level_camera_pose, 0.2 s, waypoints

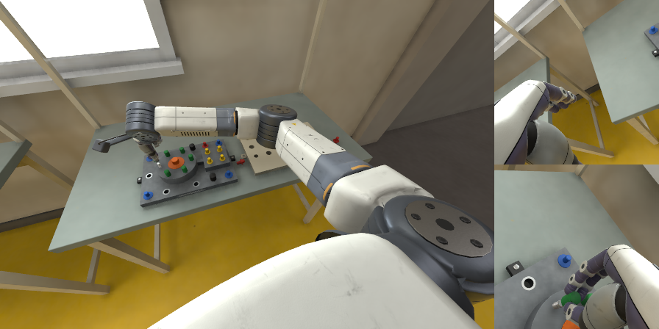R -325 433 396, 0 100 0, -68 0 73, 7, tips 14 35 124, 23 57 125, 5 58 124, -10 43 56, -22 42 51. L -504 217 19, 0 100 0, 47 0 -88, 96, tips 15 12 123, 21 -106 124, 4 -106 125, -13 -107 122, -28 -104 102. Base. Head -28 50. Camera 541, 0 77 64, 100 0 0
R419608349500600500432500573007t500500500i500500500m500500500r500500500l500500500 L374554255500600500547500412096t500500500i500500500m500500500r500500500l500500500 B500500500 E500500

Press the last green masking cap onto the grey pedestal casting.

R419611349500600500432500573000t504518494i498489496m500493497l501499500
